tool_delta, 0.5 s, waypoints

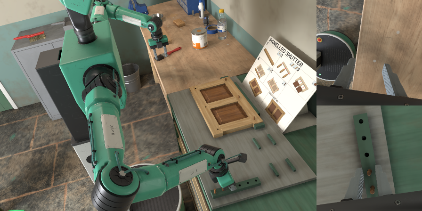R 113 928 596, 33 94 7, 20 0 -98, 22. L -134 841 1482, 0 100 0, 98 -1 20, 50. Base. Camera 1870, -11 64 76, 98 18 0

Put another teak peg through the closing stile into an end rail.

R502500496500500500478 L500500500500500500500 B500500500
